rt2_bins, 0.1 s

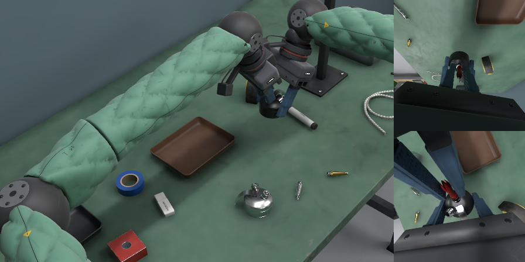R 969 -34 100, -19 40 -90, 90 44 0, 59. L 954 -14 145, 25 -33 -91, 90 42 9, 21. Camera 41 231 863, 75 -7 -66, -14 -99 -6

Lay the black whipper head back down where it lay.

0 128 128 128 128 128 128 132 128 128 128 139 116 92 207
